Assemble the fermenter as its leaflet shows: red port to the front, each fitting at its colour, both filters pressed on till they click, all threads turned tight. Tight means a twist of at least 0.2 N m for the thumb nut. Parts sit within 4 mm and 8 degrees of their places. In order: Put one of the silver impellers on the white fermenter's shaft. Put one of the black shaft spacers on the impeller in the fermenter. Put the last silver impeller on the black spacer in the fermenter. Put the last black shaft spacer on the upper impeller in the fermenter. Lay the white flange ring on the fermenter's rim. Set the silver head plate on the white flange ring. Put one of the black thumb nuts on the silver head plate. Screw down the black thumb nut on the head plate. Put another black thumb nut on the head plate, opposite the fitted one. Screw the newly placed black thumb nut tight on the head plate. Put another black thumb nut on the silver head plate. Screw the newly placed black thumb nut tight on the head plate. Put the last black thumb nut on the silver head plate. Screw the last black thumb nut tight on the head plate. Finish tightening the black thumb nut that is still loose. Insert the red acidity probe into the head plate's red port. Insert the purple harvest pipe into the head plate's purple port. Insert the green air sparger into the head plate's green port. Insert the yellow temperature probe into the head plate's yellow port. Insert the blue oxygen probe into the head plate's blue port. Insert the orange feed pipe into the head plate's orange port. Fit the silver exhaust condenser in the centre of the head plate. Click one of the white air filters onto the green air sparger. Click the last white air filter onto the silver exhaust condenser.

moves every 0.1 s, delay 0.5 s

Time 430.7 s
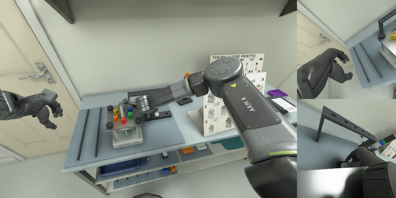C543 R503635363500600500532500595021t515521624i516572625m506544574r490540566l479539559e561544324 L418582315500600500528500404040t515481624i524426626m506426625r490460566l479461559e369526236 E487541

Rt501507498i501492497m500500498r500501498l500501498
Rt501512496i502486495m500500497r500500497l501500497
Rt501515496i502486496l501501497
Rm500500497r500500497l501501497
Rm500500497r500500497
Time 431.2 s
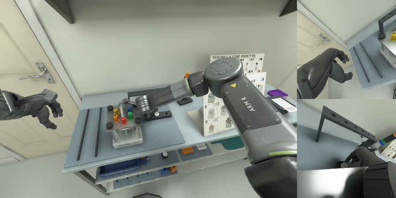C543 R503635363500600500532500595013t515527624i515566626m506543574r490540566l479539559e561544324 L418582315500600500528500404040t515481624i524426626m506426625r490460566l479461559e369526236 E487541

Rm500500497l500500498
Rm500500497r500500497l500500498
hold
R501493499m500500497r500501497l500501498
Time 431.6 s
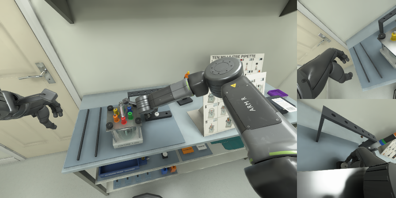C543 R503635363500600500532500595011t515528624i515564625m506544572r490540563l479539557e561544324 L418582315500600500528500404040t515481624i524426626m506426625r490460566l479461559e369526236 E487541

R501482499
R501468499m500500497r500501498l500501498
R500457498
R499451496
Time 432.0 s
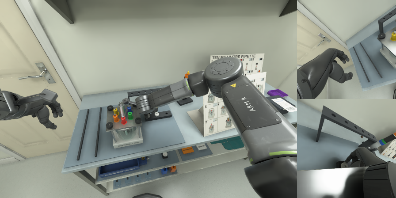C543 R503635363500600500532500595011t515528624i515564625m507544568r490540560l479540554e561544324 L418582315500600500528500404040t515481624i524426626m506426625r490460566l479461559e369526236 E487541

R497449493m500501498r500501499
R495448489
R492449485e499467491
R488454479e495469491
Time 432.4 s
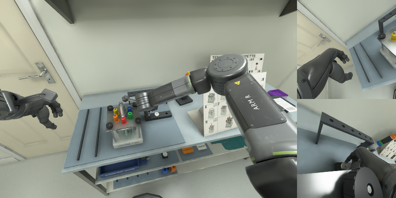C543 R503629363500600500532500595011t515528624i515564625m507544565r490541557l478541552e562540323 L418582315500600500528500404040t515481624i524426626m506426625r490460566l479461559e369526236 E487541

R484458473e491475492
R481465467
R478472462
R477479460
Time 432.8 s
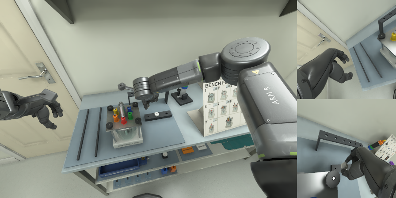C543 R501609360499600500532500595011t515528624i515564625m507545563r490542556l478542551e565529321 L418582315500600500528500404040t515481624i524426626m506426625r490460566l479461559e369526236 E487541

R477484460
R481489465
R485495473
R491499483500500500500
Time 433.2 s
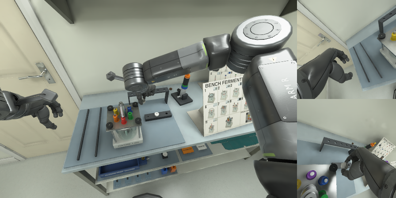C543 R495592351499600500532500595011t515528624i515564625m507545562r490542556l478542551e562518317 L418582315500600500528500404040t515481624i524426626m506426625r490460566l479461559e369526236 E487541

hold
hold
hold
hold
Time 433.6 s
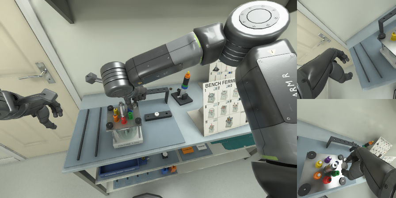C543 R486585336500600500532500595011t515528624i515564625m507545562r490542556l478542551e554513316 L418582315500600500528500404040t515481624i524426626m506426625r490460566l479461559e369526236 E487541

R501501499
R500503499
R500504500
R501504500
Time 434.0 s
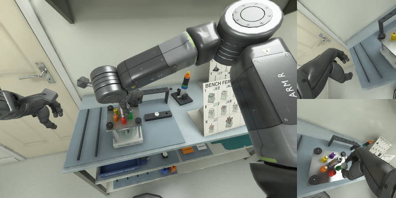C543 R483585331500600500532500595011t515528624i515564625m507545562r490542556l478542551e550512315 L419582315500600500528500404040t515481624i524426626m506426625r490460566l479461559e369526236 E487541

hold
R501501500
R501500500
R501500499
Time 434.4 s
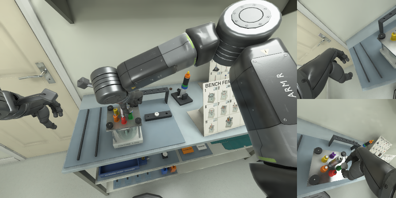C543 R483586331500600500532500595011t515528624i515564625m507545562r490542556l478542551e550513315 L419582315500600500528500404040t515481624i524426626m506426625r490460566l479461559e369526236 E487541

R501500498
R502500498
hold
R503500500
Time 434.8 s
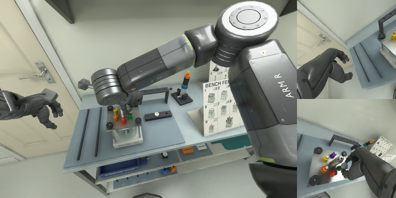C543 R483587332500600500532500595011t515528624i515564625m507545562r490542556l478542551e550513316 L419582315500600500528500404040t515481624i524426626m506426625r490460566l479461559e369526236 E487541

hold
R502500501
R501501500
R500503499
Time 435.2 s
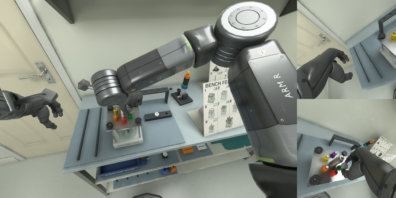C543 R483588331500600500532500595011t515528624i515564625m507545562r490542556l478542551e550514316 L419582315500600500528500404040t515481624i524426626m506426625r490460566l479461559e369526236 E487541

R500504499
R501503499
hold
hold
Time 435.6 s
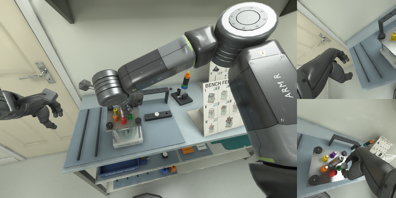C543 R483588332500600500532500595011t515528624i515564625m507545562r490542556l478542551e550514316 L419582315500600500528500404040t515481624i524426626m506426625r490460566l479461559e369526236 E487541

hold
R501501500t501522493i503479493m500500501r499501500
Rt502527490i505474490
R501502500t502528489i505473489
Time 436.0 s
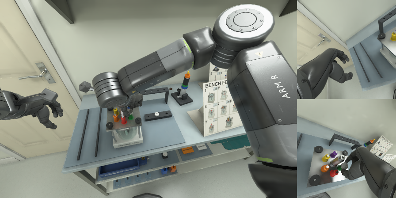C543 R483590332500600500532500595011t515528624i515565625m507545562r490542556l478542551e549515316 L419582315500600500528500404040t515481624i524426626m506426625r490460566l479461559e369526236 E487541

R501503499
R501505499t509526490i495474488m500500499
R501506499t511527490
R502507499t510528490i505474490
R502509499
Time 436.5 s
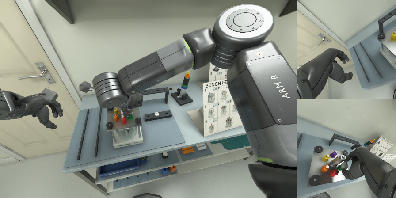C543 R483590332500600500532500595009t513530623i525563625m507545563r490543556l478542551e549515316 L419582315500600500528500404040t515481624i524426626m506426625r490460566l479461559e369526236 E487541

hold
R501509499
R501509499t504528490i505473489
hold
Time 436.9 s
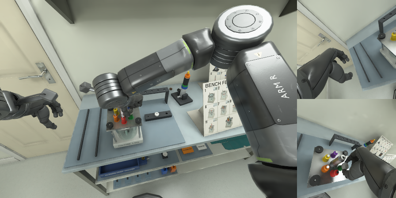C543 R483590332500600501532499595010t513529624i515564625m507545562r490543556l478542551e549515317 L419582315500600500528501404040t515481624i524426626m506426625r490460566l479461559e369526236 E487541

hold
R501504499
R501499499
hold
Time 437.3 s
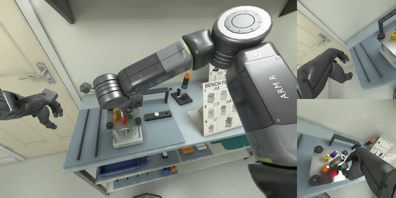C543 R483590332499600501532499595010t514529624i515564625m507545562r490543556l478542551e549515317 L418582315499600500528501404040t515481624i524426626m506426625r490460566l479461559e369526236 E487541

R501500499
hold
hold
hold
Rt502514496i503486496
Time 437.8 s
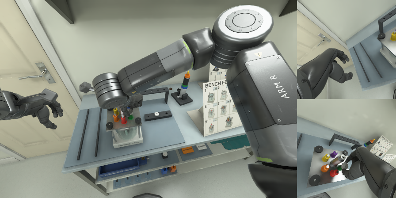C543 R483590332500600500532500595010t514529624i515564625m507545562r490543556l478542551e549515316 L419582315500600500528500404040t515481624i524426626m506426625r490460566l479461559e369526236 E487541

Rt499500500i500499500
Rt500499500i500501500
Rt500498500i499501500
Rt500498500i500501500
Rt500498500i500502500
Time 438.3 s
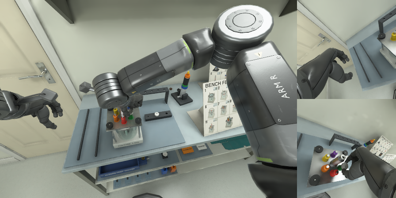C543 R483590332500600500532500595010t514529624i515564625m507545562r490543556l478542551e549515316 L419582315500600500528500404040t515481624i524426626m506426625r490460566l479461559e369526236 E487541

Rt500494500i500506500m500499504r500499502l500500502
Rt501495500m500499506r500498506l500499503
Ri500503500m500500506r500500505l501498506
Rm500500506r500499503
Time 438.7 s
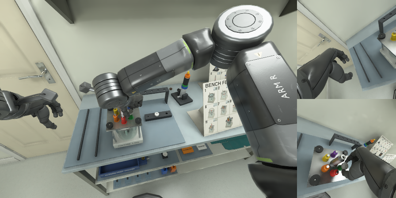C543 R483590331500600500532500595014t514527624i515567625m507545562r490543556l478542551e549515316 L419582315500600500528500404040t515481624i524426626m506426625r490460566l479461559e369526236 E487541

Rm500500506r500500502l500500503
Rr500500502l500500502
Rr500500502l500500502
Rr500500502l501499502
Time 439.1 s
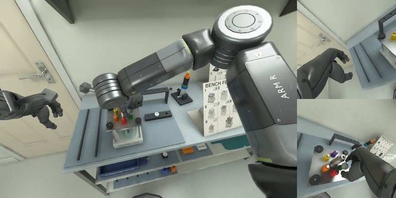C543 R483590331500600500532500595021t514522624i515572625m507544567r490541560l478541553e549515316 L419582315500600500528500404040t515481624i524426626m506426625r490460566l479461559e369526236 E487541

Rr500500502
R502496500t501499501i500501500
R502484500r500499501
R503471501
R509471508500499500500r500499501
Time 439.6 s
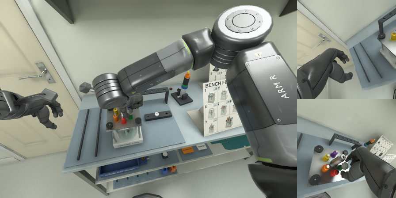C543 R483590331500600500532500595022t514521624i515572625m507544574r490541564l478539559e549515316 L419582315500600500528500404040t515481624i524426626m506426625r490460566l479461559e369526236 E487541

R517483516500498500500
R526505525500495500500e530503502
R531523531500491500500
R534533533500490500500
R534535533500490500500
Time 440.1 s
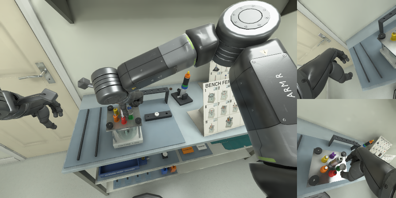C543 R483583332500600500532500595023t515520625i515573626m507544574r490540566l479539560e552511315 L419582315500600500528500404040t515481624i524426626m506426625r490460566l479461559e369526236 E487541

R533535532500491500500
R532537531500491500500
R530539529501491501500
R528542527501490501500
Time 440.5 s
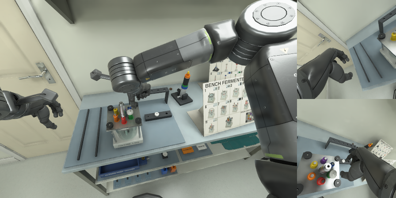C543 R492585341500600500525500597023t515520625i515573626m507544574r490540566l479539560e562513316 L419582315500600500528501404040t515481624i524426626m506426625r490460566l479461559e369526236 E487541

R525544524501492500500
R521545520500494500500
R514542513500496500500e504522504
R508534507501496500500
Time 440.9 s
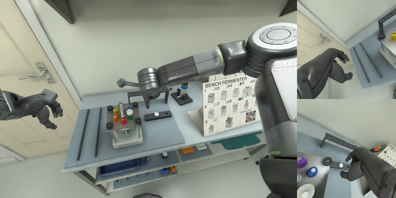C543 R506602355500600499511501599023t515520625i515573626m507544574r490540566l479539560e578526317 L418582315500600500528500404040t515481624i524426626m506426625r490460566l479461559e369526236 E487541

R503520502
hold
hold
hold
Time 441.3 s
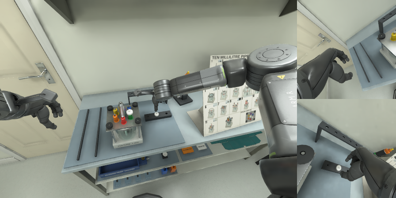C543 R515617364500600499501501600023t515520625i515573626m507544574r490540566l479539560e583534318 L418582315499600500528500404040t515481624i524426626m506426625r490460566l479461559e369526236 E487541

hold
R500508499
R500516499
R501520499
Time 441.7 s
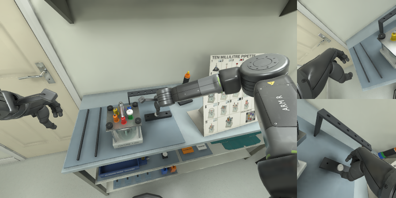C543 R517627366500600500497500600023t515520625i515573626m507544574r490540566l479539560e583539318 L418582315499600500528500404040t515481624i524426626m506426625r490460566l479461559e369526236 E487541

R501516500500500501500
R501509499
R501503499
hold
